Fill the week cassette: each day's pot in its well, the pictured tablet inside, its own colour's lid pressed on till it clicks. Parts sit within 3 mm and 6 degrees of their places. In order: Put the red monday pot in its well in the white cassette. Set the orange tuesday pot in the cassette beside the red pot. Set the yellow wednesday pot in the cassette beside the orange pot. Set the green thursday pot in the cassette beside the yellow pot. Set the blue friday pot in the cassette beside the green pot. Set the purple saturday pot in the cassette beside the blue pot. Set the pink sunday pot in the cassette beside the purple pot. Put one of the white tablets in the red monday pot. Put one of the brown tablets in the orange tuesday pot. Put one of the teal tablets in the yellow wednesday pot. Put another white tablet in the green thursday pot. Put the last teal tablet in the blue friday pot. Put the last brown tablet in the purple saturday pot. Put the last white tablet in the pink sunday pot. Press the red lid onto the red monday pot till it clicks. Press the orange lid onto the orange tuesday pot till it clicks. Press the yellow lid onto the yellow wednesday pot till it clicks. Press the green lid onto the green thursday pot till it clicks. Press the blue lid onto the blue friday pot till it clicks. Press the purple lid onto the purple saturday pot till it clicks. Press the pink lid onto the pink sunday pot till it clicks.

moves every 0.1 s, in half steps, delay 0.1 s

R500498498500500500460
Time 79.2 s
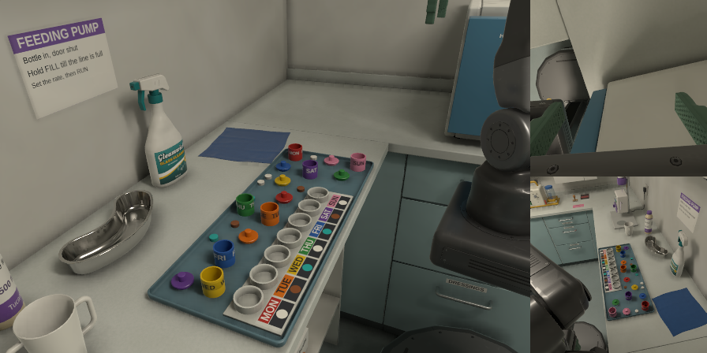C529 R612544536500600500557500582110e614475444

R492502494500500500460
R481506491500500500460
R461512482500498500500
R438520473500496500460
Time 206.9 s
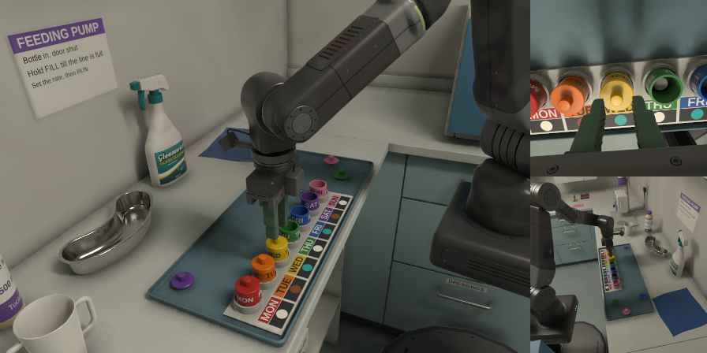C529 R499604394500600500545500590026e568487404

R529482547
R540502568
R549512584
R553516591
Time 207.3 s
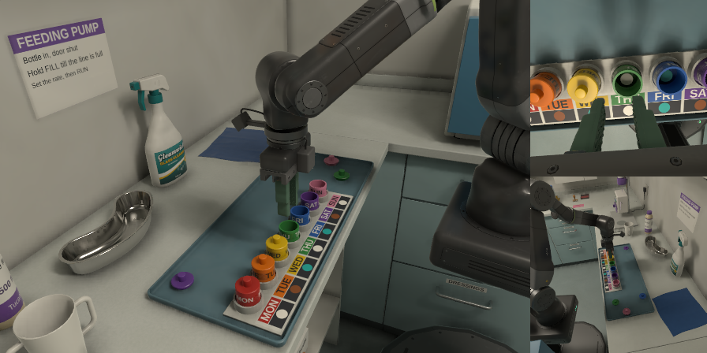C529 R505601405500600500545500590026e575483410

R553516591
R553518591
R553518591
R555516593
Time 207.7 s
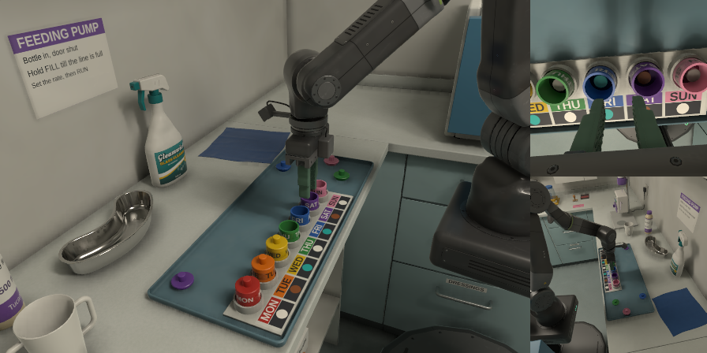C529 R516605425500600500545500590026e580480417

R555516593
R553516591
R553516591
R553516591
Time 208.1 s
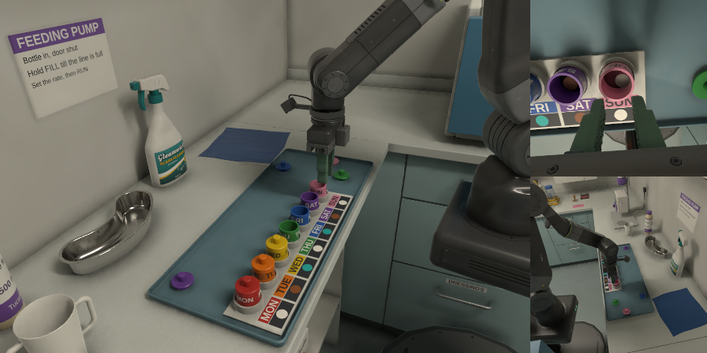C529 R528609444500600499545501590026e583478425

R553518589
R546516580
R538514566
R524516543
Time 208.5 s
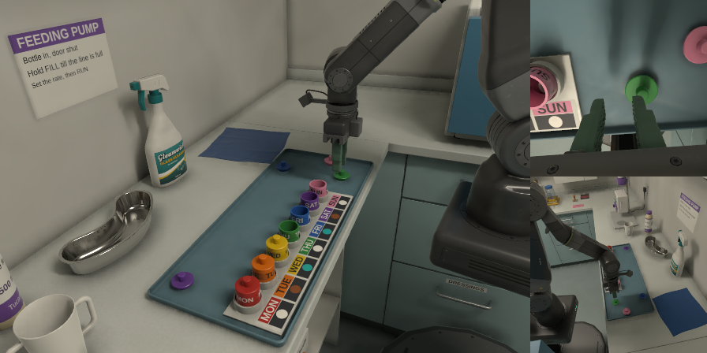C529 R538612462500600499545501590026e584478432

R511516519
R502510506
hold
hold
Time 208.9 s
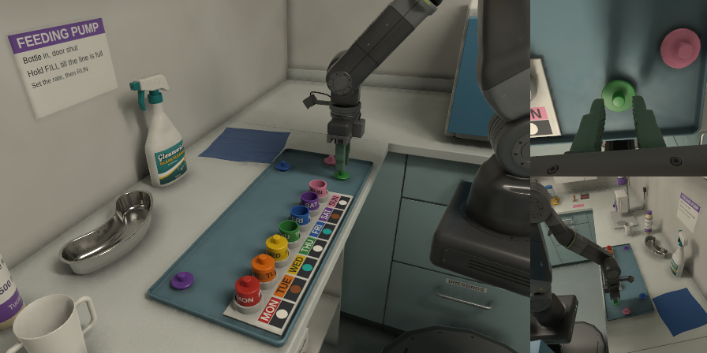C529 R540615466500600500544500590026e582479436

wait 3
R502500498
hold
hold
R500498500
hold
R500502500
R502512500500500502500
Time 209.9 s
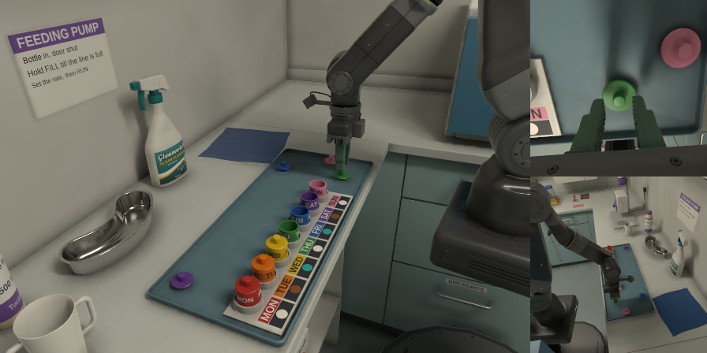C529 R540615466500600500545500590026e582479436

R502522500
R500524500
R500518500
R502508500
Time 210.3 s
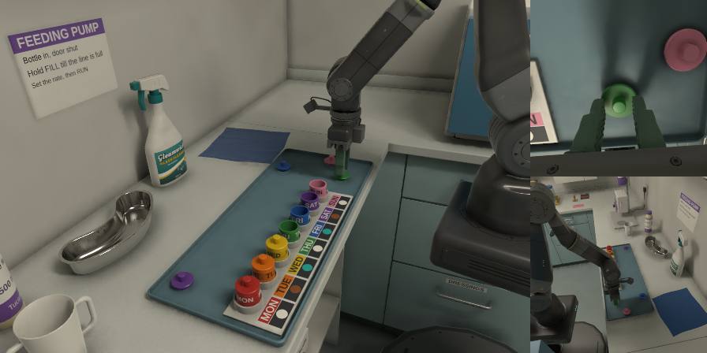C529 R540619466500600500545500590026e578481437

hold
hold
R502500500500500500484
hold
hold
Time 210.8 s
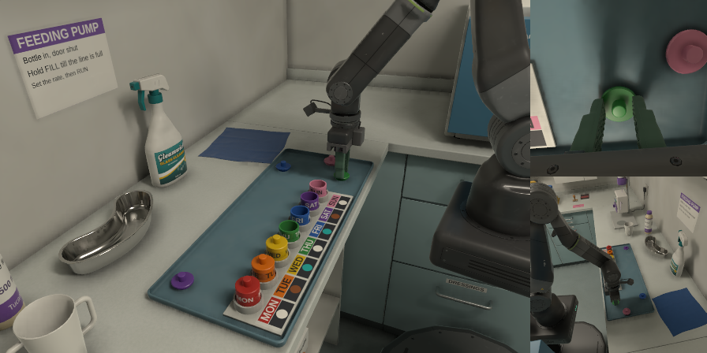C529 R540620466500600500545500590026e577481437

hold
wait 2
R500488498
R498474496
R491456484
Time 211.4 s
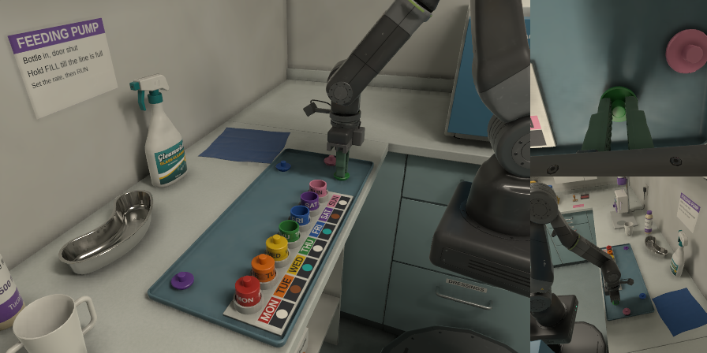C529 R540619466500600500545500590013e578481437

R482444467
R469450444
R458466424
R449482415
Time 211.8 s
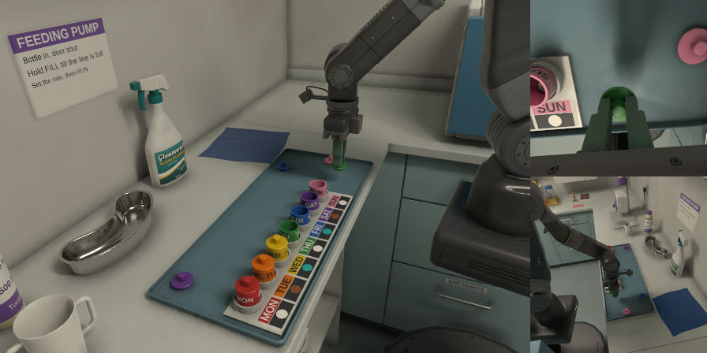C529 R536609459500600500545500589013e586478431

R449494413
R449498411
R449498411
R449498411
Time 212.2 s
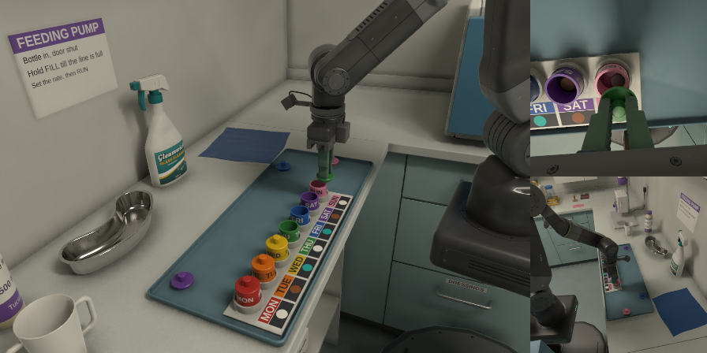C529 R525607441500600501545499590013e584478424

R449498413
R449498413
R449500413
R454502420
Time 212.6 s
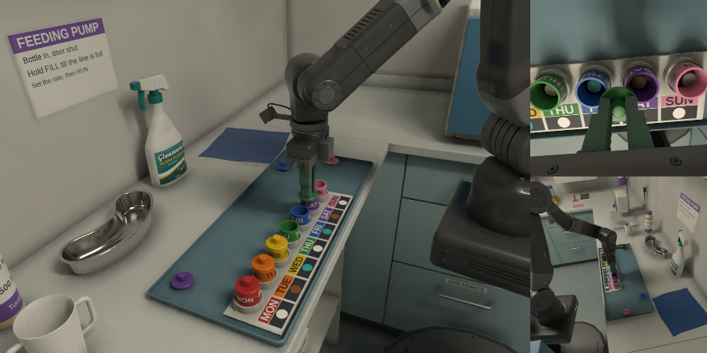C529 R514606422500600501545500589013e578481417

R460504432
R473506453
R487508473
R495504490
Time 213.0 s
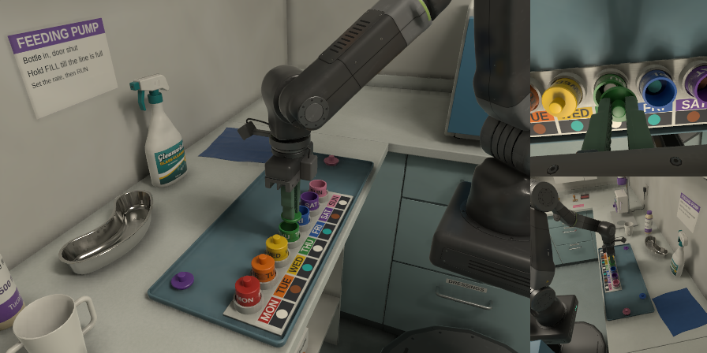C529 R505607407500600501545500589013e572484410

R500500498
hold
hold
hold
hold
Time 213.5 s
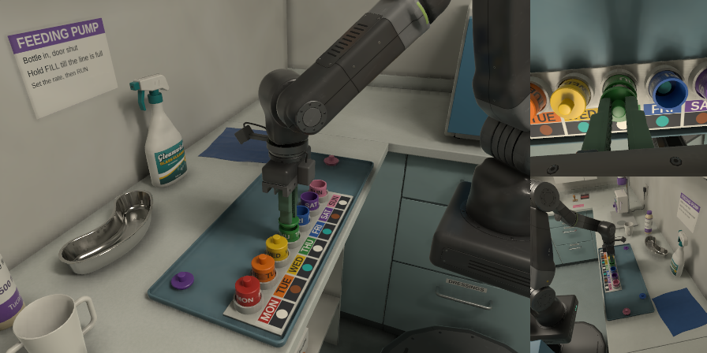C529 R504608405500600500545500590013e571485409

R502498502
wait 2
R502506504
R502512504
R502512502
R502512502
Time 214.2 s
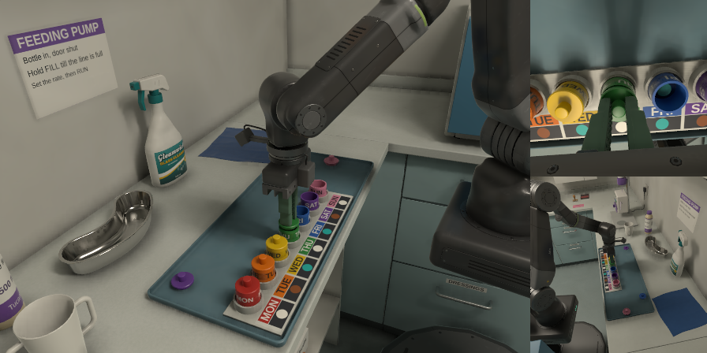C529 R504610406500600500545500590013e570485409

R502514502
R502518500
R502520500
R502522502
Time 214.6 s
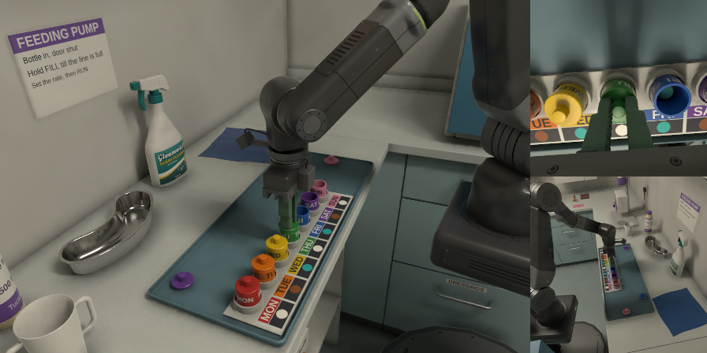C529 R504611406499600500545500590013e568486409

hold
R502522502
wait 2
R502510502
R502500502500500498514
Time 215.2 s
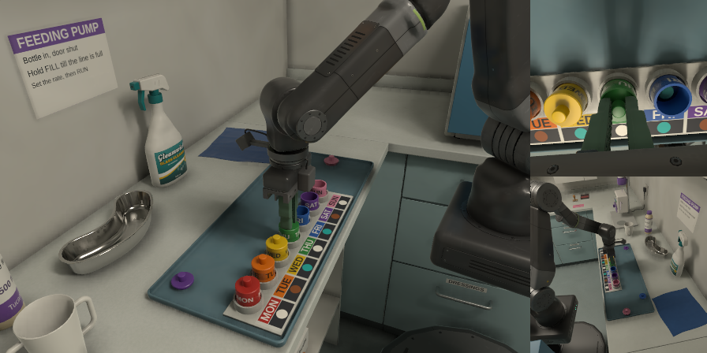C529 R504611406499600500544500590013e568486409

R502498502
hold
hold
hold
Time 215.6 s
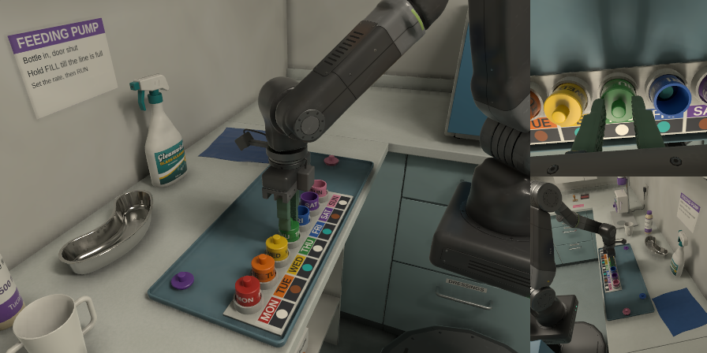C529 R504611406500600500544500590027e568486409

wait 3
R502486500
R502472502
R502456506
R503452514
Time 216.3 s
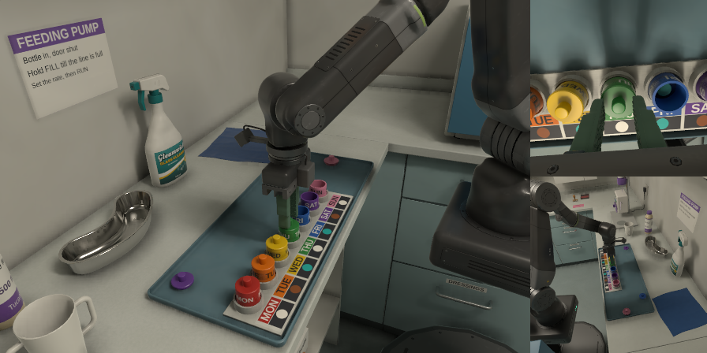C529 R504608406500600500544500590027e570485409

R502470536
R501494560
R503510586
R503514602
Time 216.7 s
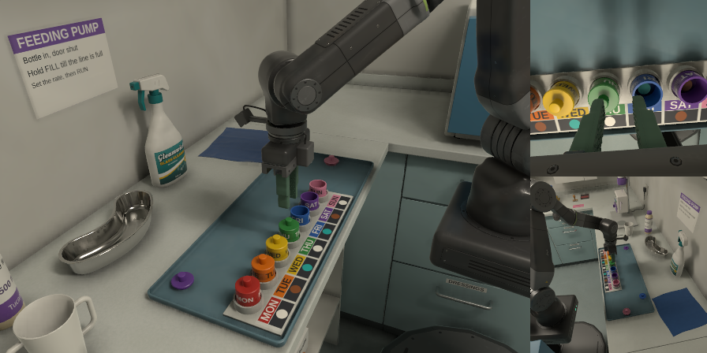C529 R504602413500600500544500590027e574483413

R504516610
R502516612
R502516612
R502514610
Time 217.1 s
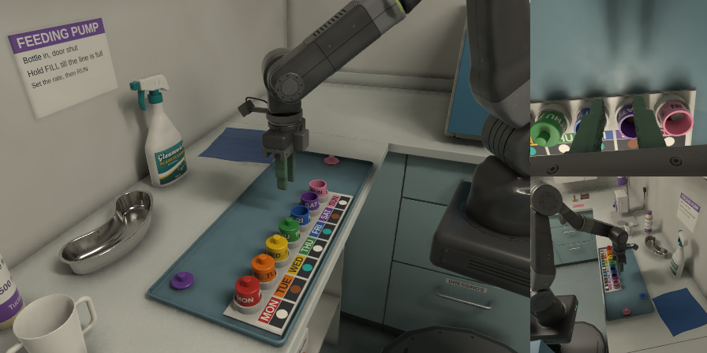C529 R505606436500600499544500590027e570484422

R504514610
R504516610
R504516610
R502516606
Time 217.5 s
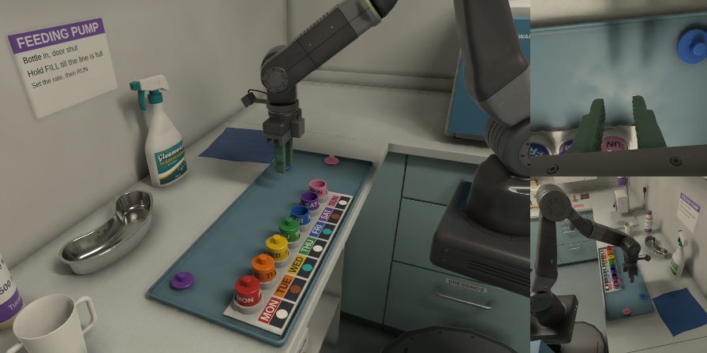C529 R505609459500600499544501590027e566486433

R503514592
R504512572
R502512542
R503514518
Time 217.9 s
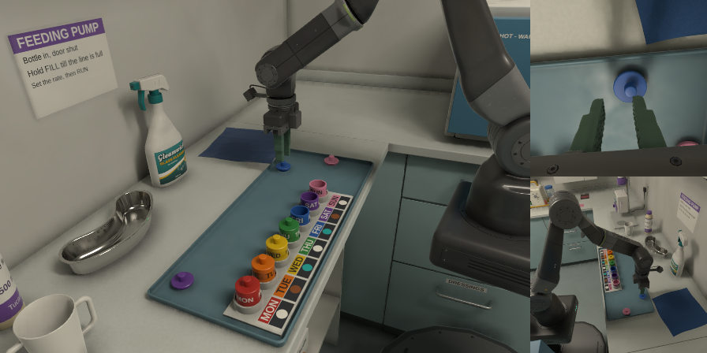C529 R505613479500600499544500590027e562490443

hold
R502502500
hold
hold
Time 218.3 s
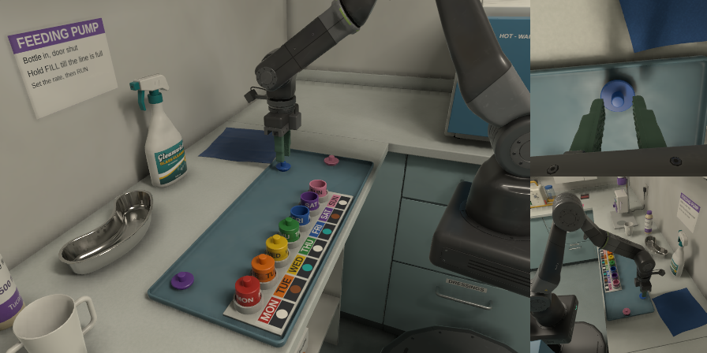C529 R505615482500600500544500590027e560492445

hold
hold
R502498498
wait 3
R500512500
R500524498
R502524498
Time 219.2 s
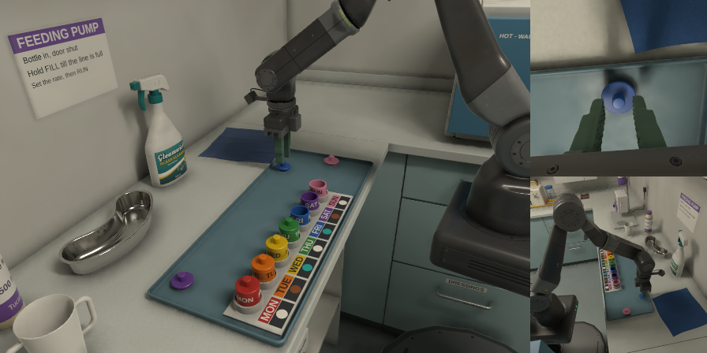C529 R505617482500600500544500590027e560492445

R504516500
R502508500
hold
hold
